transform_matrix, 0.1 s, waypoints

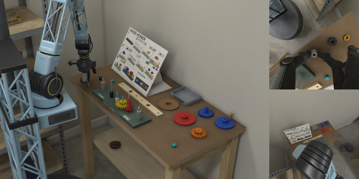R 384 299 37, 3 5 -100, 52 85 6, 15, tips 0 -20 175, 30 113 167, 0 18 177, -30 114 165. Base. Camera -332 -1745 1321, 39 76 -53, 89 -46 0
matrix: -0.851 0.525 0.034 0.384 0.526 0.849 0.046 0.299 -0.005 0.057 -0.998 0.037; gripper: 0.015; thumb: 0.000 -0.020 0.175; index: 0.030 0.113 0.167; middle: 0.000 0.018 0.177; ring: -0.030 0.114 0.165
base: 0.000 0.000 0.000

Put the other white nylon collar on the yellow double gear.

matrix: -0.773 0.633 0.043 0.386 0.635 0.772 0.043 0.289 -0.006 0.061 -0.998 0.120; gripper: 0.001; thumb: 0.000 -0.010 0.171; index: 0.030 0.101 0.174; middle: 0.000 0.002 0.171; ring: -0.030 0.101 0.173
base: 0.000 0.000 -0.001
